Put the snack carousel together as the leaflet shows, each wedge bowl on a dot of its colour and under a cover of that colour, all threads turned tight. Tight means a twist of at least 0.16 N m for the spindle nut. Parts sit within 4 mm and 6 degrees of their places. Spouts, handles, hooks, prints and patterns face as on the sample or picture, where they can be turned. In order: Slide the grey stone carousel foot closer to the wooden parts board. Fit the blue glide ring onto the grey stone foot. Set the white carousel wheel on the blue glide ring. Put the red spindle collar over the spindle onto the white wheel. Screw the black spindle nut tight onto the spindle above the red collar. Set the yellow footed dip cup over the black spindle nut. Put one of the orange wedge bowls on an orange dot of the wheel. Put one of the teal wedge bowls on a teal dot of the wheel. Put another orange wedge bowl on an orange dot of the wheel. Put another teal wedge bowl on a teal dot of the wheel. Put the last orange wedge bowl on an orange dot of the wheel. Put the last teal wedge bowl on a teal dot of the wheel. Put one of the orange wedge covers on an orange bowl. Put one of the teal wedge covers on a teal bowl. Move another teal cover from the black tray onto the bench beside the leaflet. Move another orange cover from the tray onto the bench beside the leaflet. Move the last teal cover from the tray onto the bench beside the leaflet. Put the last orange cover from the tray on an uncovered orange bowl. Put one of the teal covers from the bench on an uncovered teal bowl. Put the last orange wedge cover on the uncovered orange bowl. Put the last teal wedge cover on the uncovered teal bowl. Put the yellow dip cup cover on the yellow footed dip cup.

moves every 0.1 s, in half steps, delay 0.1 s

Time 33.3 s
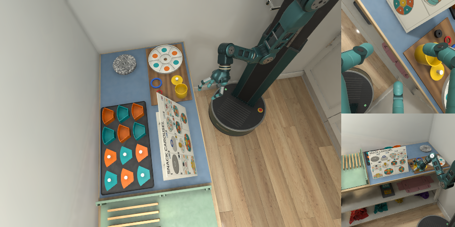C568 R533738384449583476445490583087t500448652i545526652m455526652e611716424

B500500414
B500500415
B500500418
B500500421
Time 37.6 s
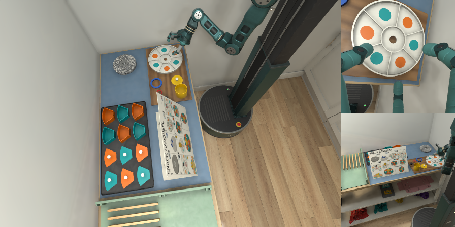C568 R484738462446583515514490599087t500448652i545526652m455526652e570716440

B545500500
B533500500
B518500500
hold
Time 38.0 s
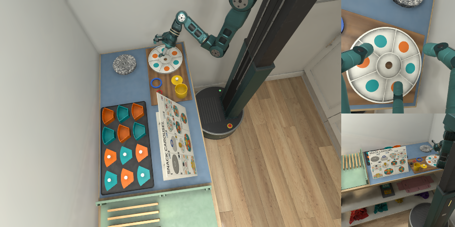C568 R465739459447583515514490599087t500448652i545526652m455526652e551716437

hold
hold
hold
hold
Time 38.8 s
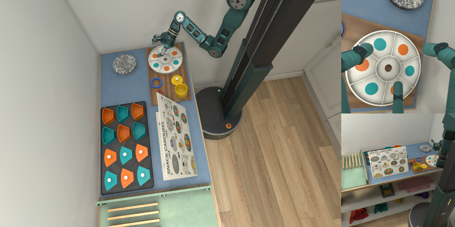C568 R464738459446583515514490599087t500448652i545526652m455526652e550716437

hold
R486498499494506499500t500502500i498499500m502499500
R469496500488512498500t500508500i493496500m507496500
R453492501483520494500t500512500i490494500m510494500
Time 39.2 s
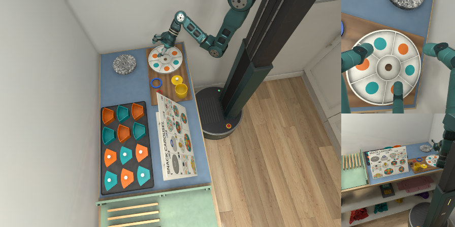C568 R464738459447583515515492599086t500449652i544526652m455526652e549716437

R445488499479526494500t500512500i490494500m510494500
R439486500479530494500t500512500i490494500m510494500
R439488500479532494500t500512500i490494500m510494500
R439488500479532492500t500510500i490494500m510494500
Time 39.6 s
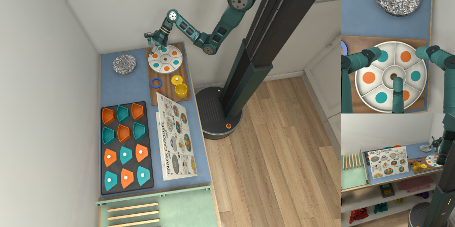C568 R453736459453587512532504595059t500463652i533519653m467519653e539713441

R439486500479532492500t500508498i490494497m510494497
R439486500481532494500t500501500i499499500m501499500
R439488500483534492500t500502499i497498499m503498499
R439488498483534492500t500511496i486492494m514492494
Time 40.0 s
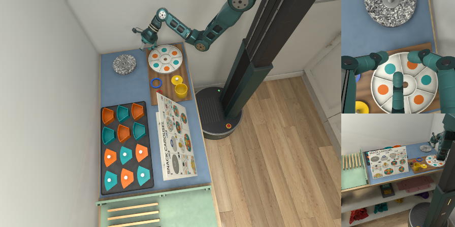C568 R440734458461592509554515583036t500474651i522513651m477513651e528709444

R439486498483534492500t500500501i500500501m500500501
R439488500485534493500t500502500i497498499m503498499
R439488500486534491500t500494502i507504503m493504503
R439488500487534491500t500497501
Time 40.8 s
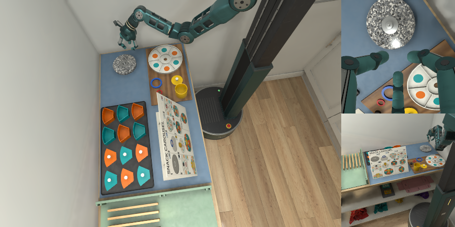C568 R415729458477597504589519542035t500474652i522513652m478513652e505694446

R441488498492536490500
R441488498492534490500
R445488499493532493500
R459492500495526493500
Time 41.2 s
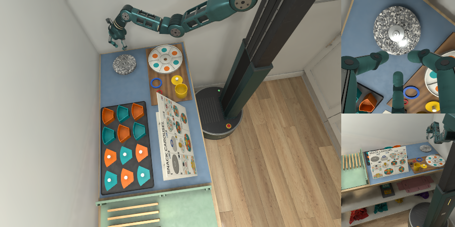C568 R402726458486599503598513516036t500474652i523513652m477513652e492680445

R476496499497518495500
R490496500
hold
R500500500
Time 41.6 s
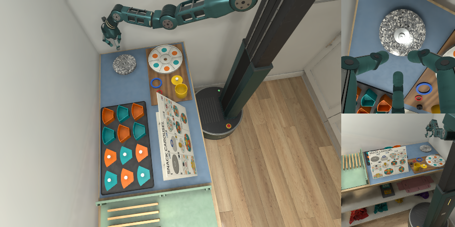C568 R396725458490599501599510502036t500474652i523513652m477513652e485668445

hold
hold
hold
R500508500e500508500
R500518500e500520500
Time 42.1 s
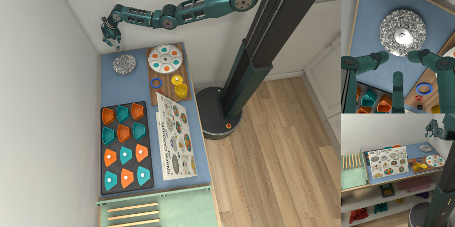C568 R396725458490599502599510503036t500474652i523513652m477513652e485668445

R502532500e500534500
R500542500e500540500
R500556500e500542500
R500554500e500542500
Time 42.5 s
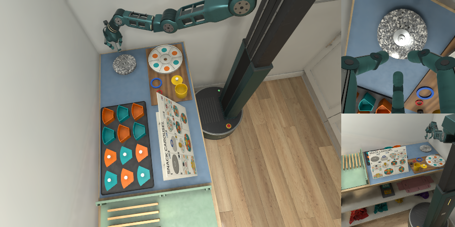C568 R396733458490599502599510503036t500474652i523513652m477513652e485674445

R500542500e500540500
R500538500e500540500
R500540500e500540500
R500540500e500542500
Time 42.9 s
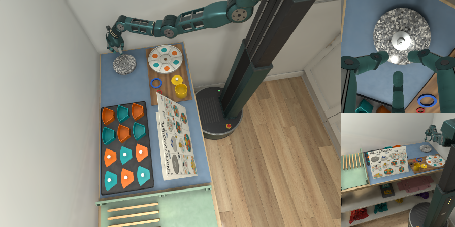C568 R396743458490599502599510503036t500474652i523513652m477513652e485683445

R500540500e500542500
R500538500e500542500
R500542500e500542500
R500542500e500542500
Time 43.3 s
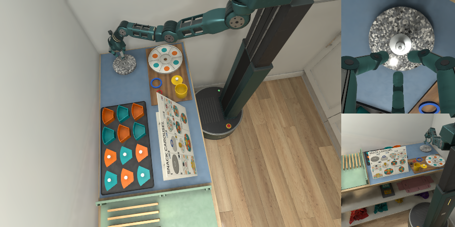C568 R396751458490599502599510503036t500474652i523513652m477513652e485691445

R500542500e500542500
R500540500e500542500
R500536500e500542500
R500524500e500540500
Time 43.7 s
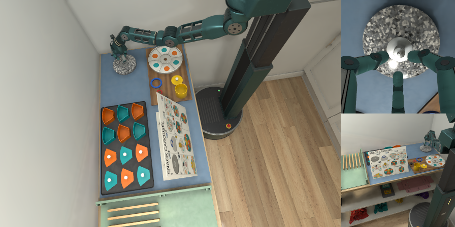C568 R396760458490599502599510503036t500474652i523513652m477513652e485700445

R500512500
hold
hold
hold
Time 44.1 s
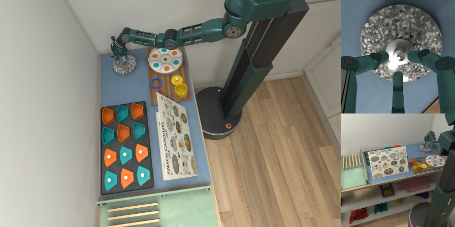C568 R396762458490599502599510503036t500474652i523513652m477513652e485705445

hold
R500510502
R497520504
R497526504500502500500
R498526502t500502500i498499500m502499500
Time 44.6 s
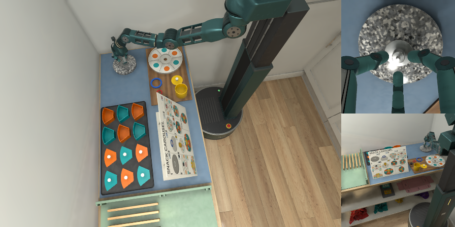C568 R396764458490599502599510503036t500474652i523513652m477513652e484704445

R500524500t500504500i496498500m504498500
R500518500t500504500i496498500m504498500
R500510500t500504500i496498500m504498500
Rt500504500i496498500m504498500
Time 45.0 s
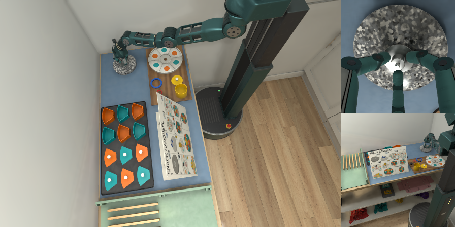C568 R396769459490599502599510502029t500478652i520511652m480511652e483702445

Rt500504500i496498500m504498500
Rt500505500i496497500m504498500
Rt500499500i499500500m504498500
Rt500509495i488493493m512493493
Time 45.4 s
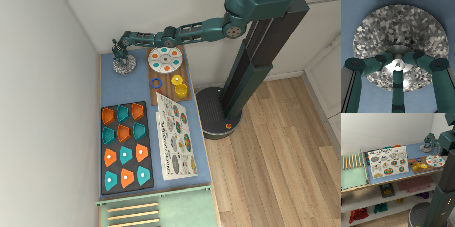C568 R396769459490599502599510502021t500481653i516509653m484509653e483702445

R502504500t500520489i476486483m524486484
Rt500527484i468481475m531482476
hold
R502500498
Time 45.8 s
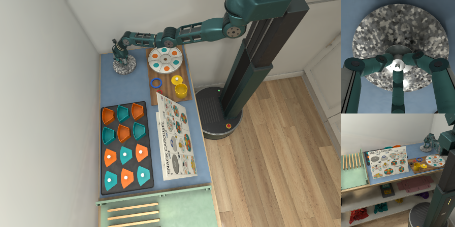C568 R396769459490599502599510502017t500483651i515508651m486508651e483702445

R507500487500496500500
R514500472500492500500
R526500450500486500500
R537500430498482500500
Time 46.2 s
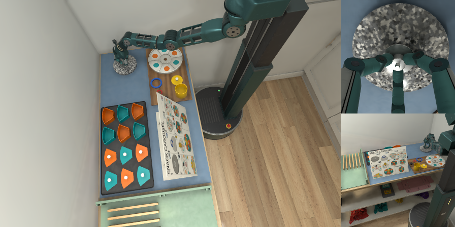C568 R397769457489599502599511505017t500482652i515509651m487508651e485707445

R543500417498480500500
R544500413498480498500i469481476m528484478
R541500417498480498500
R541500419496478497500
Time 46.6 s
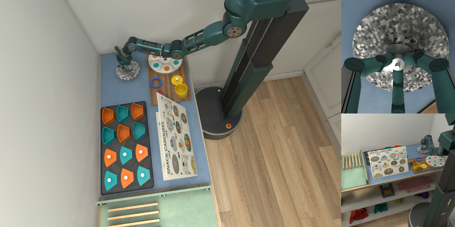C568 R405769443489599502598510518017t500482652i515509652m487507651e493720439

R541500419496478499500
R543500419498478500500
R545500419498478498500i469481476
R543500417496478497500i469480476
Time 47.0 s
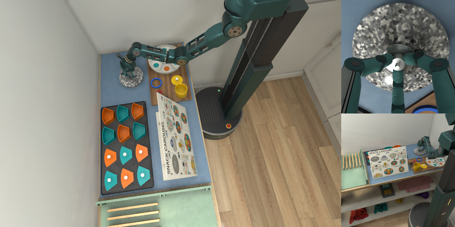C568 R412769430489599500594511532017t500482652i515509652m487507651e499728433

R541500421496478497500i469480476
R538500426496478499500i469480476m527484479
R530500441498484500500i469480476
R523500458498488498500i469480476
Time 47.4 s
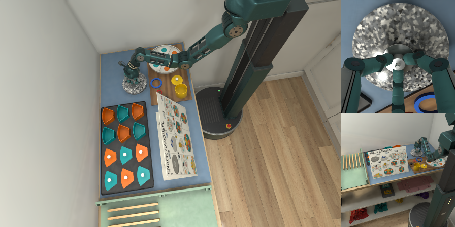C568 R419769417489599498589511545017t500482651i515509652m487507651e503732429

R516500473i469480476
Ri469480476
Ri469480476
R504500489i470480476
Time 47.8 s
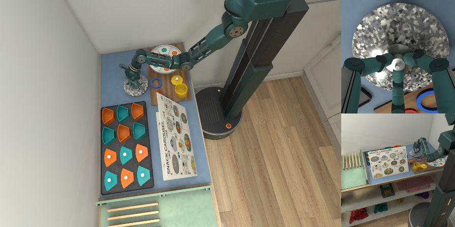C568 R421769414490599498587510548017t500482651i515509652m487507651e505733427

Rt500520489i476484483m522487485
Rt500507497i491494496m508495496
R502502492t500499500i500500501m499500500
Rt500499500i501500500
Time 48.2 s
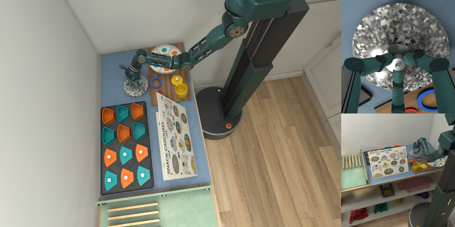C568 R421769414490599497587510548019t500482652i516509652m486508651e505733427

Rt500499500i501501500m499501500
R501502496t500498499i502501499m499501499
R501496496t500494500i505503500m494504500
R502484498t500488500i511506500m488507500
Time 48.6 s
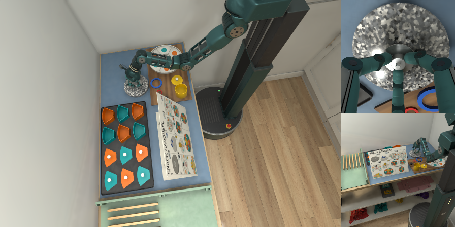C568 R421769413491600497587510549024t500479651i518511652m484509651e505733427

R512472500t500490501i510506500m489506501
R545472507501496496500i506504500
R584480511504492493500m496502501
R605490513504488491500t500493500i505503500m493504500
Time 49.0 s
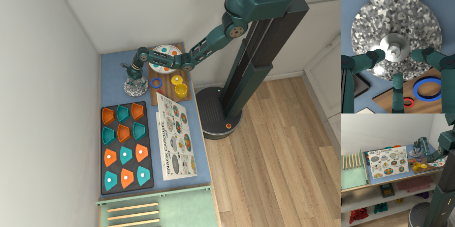C568 R427765414492600497586508550047t500468652i528516652m473515652e506734427

R609498514504488491500t500488500i510506500m489506500
R599506514504490491500t500484500i514508500m486508500
R584510511502492490500t500487500i512507500m488507500
R556514507502494492500
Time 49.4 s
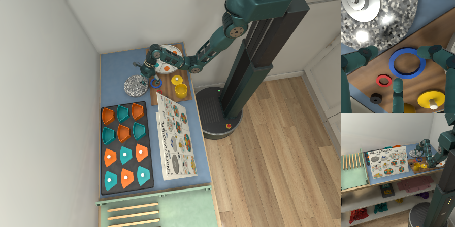C568 R449764417497600500582502557075t500454653i539523652m461523652e518743429

R529514506
R512510502m498501500
hold
hold
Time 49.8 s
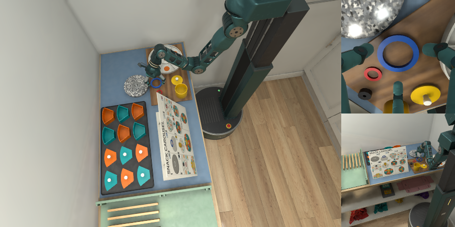C568 R455767418500600500581500558086t500449652i544526652m456526652e524745429

hold
R500510500500498500500
R500522500t500503500i497499500m503499500
R502526500t500508500i493496500m507496500
R500524500t500512500i489494500m510494500
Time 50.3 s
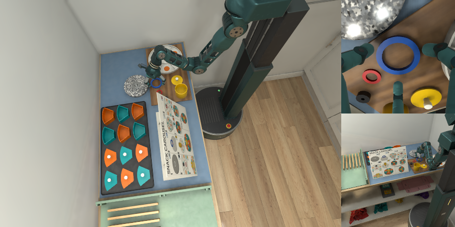C568 R455769418500600500581500559083t500450653i543525652m457525652e525746429

R500514500t500512500i490494500m510494500
Rt500512500i490494500m510494500
Rt500507500i493496500m507496500
Rt500505498i492495498m508495498
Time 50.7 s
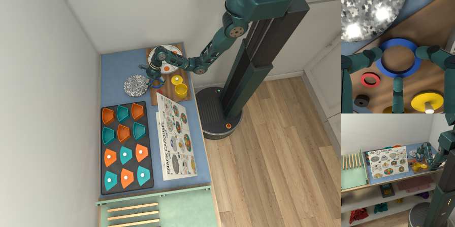C568 R455771418500600500581500559062t500463653i535520653m465520653e526746429

Rt500511496i484491495m516491495
Rt500516494i478487492m522487492
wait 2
R500492500
R496474499
R470454496
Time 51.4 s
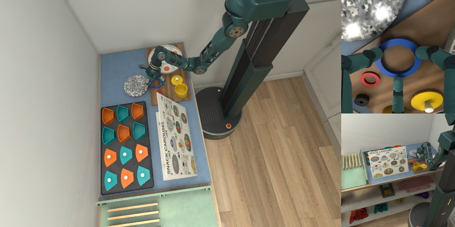C568 R455770418500600500581500559062t500463652i535520653m465520653e526746429

R442444494
R418446491
R406456489
R400466490500498500500
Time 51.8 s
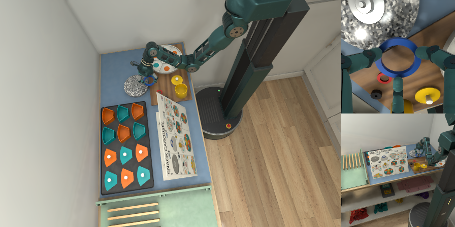C568 R442760416500600500581500559062t500463652i535520653m465520653e513740429

R402476490
R416496491
R436514493
R464524497
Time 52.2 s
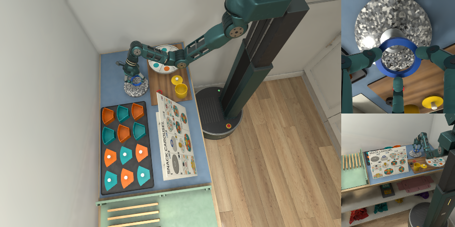C568 R423757414501600500580499560062t500463652i535520653m465520653e498726427

R486524499
hold
R502506500
hold
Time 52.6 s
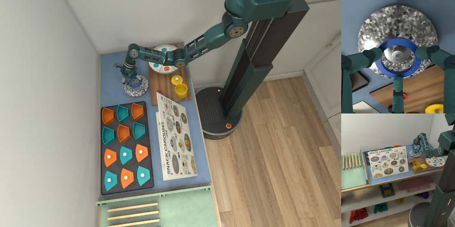C568 R420760414501600500580499560062t500463652i535520653m465520653e496724427

hold
R500512500
R500526498502500500500
R502532498
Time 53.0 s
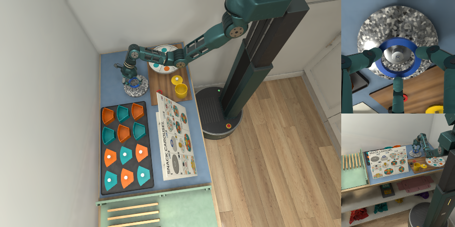C568 R420762414500600500580500560062t500463652i535520653m465520653e496725427

R502530498
R502524498
R500518498
hold
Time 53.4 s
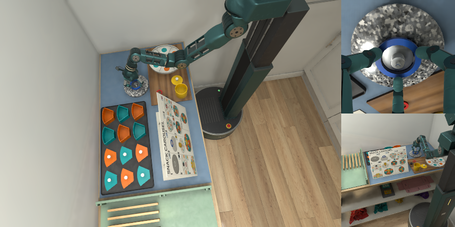C568 R420768414500600501580499560062t500463652i535520653m465520653e498727427

R500504500
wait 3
R500502500t500510497i484491495m516491495
Rt500499499i496498498m504498498
Rt500492500i504503500m496503500
R500498500t500490501i506503500m494503500
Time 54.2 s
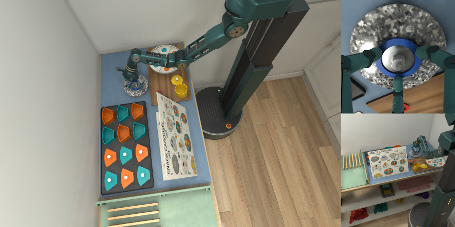C568 R420769414500600501580499560062t500463652i535520653m465520653e498727427

R500494500i506504500m493504500
R498482500t500497500i503502500m496502500
R501470504m499501500
R518456520
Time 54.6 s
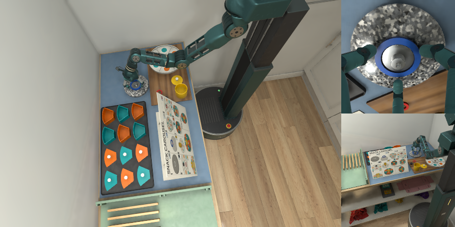C568 R420767414500600501580499560077t500453653i540523652m459523652e498727427

R539452541
R557466561500502500500
R569484573t500497500i503502500m498501500
R576500579500504498500t500492500i507504500m494504500
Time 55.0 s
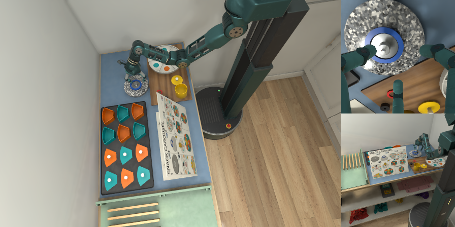C568 R427759421499600501580500559077t500453652i540523652m459523652e501730431

R575506581500504498500t500493500
R573510580500506498500
R574508578498508498500
R576508579498508498500
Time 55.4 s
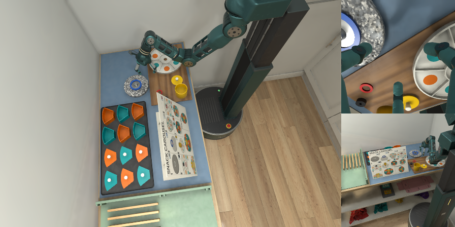C568 R442759437499600501582500557091t500446652i546527652m454527652e512738438

R573508580500508498500
R573508580500510498500
R570510576500512498500
R562514566500512500500
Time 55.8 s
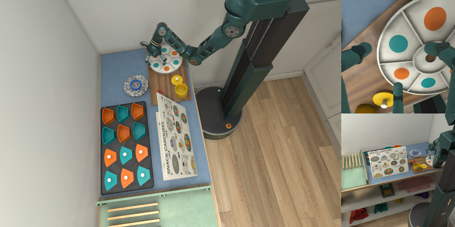C568 R458761454500600500586500552091t500446652i547527652m453527652e522743445

R550516553500510500500
R532516533
R515516517500504498500
R505512505
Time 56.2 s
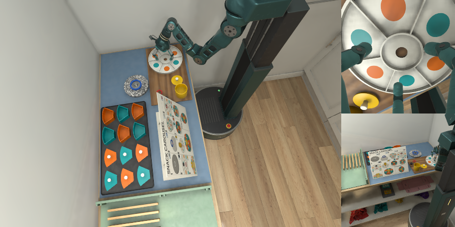C568 R469764465499600500589501545092t500446652i547527652m453527652e530746447

hold
hold
hold
R500508500
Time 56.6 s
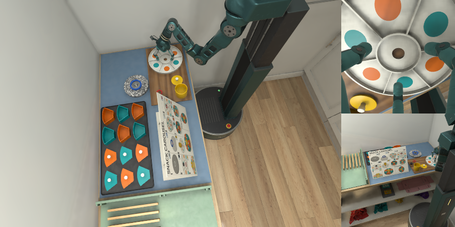C568 R470765466500600500590500544092t500446652i547527652m453527652e531747447

R500520502t500503500i498499500m503499500
R500524500t500509500i493496500m507496500
R500520500t500512500i490494500m511494500
R500512500t500512500i490494500m510494500
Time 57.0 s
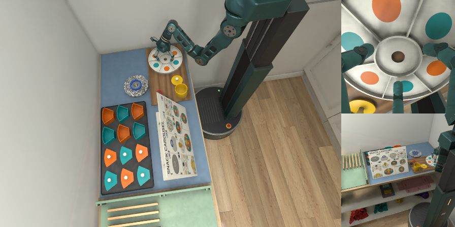C568 R469769466500600500590500544081t500452652i543525652m458524652e533747446

Rt500512500i490494500m510494500
Rt500501500i498499500m502499500
R500504500t500509498i487493497m513492497
Rt500518494i476486491m524486491
Rt500525491i468482486m532481486
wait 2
R500488500
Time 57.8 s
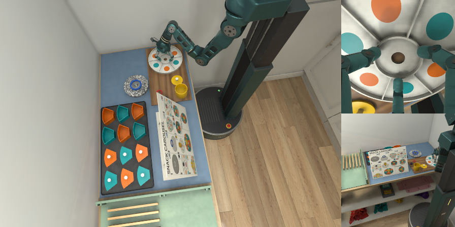C568 R470769466500600500590500545066t500461652i537521653m464521653e533748446

R496470497
R479446481500498502500
R461432459502496500500
R443444437502494500500
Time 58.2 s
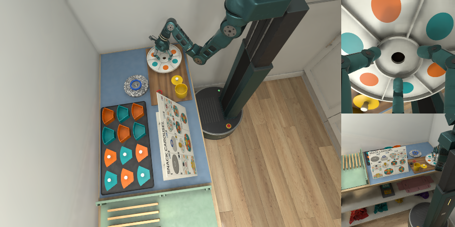C568 R467762464500600500589500545066t500461652i537521653m464521653e530746447

R430464422
R425478417500496500500
R423482417
R425484419
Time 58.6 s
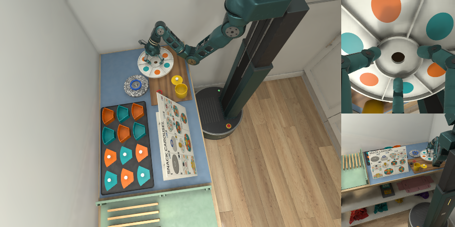C568 R452755448501600501588499548066t500461652i537521653m464521653e517741443

R427484418
R425482417500502502500
R423484417500504502500
R423488419500504502500
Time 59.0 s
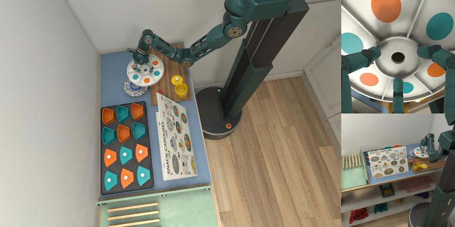C568 R436753431501600501588499547066t500461652i537521653m464521653e506734435

R426496422500506502500
R440514435
R457532452500504502500
R479534475
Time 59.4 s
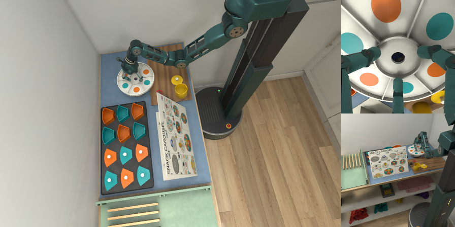C568 R422754415501600501590499544066t500461652i537521653m464521653e497726427

R491526492
R500514502
hold
hold
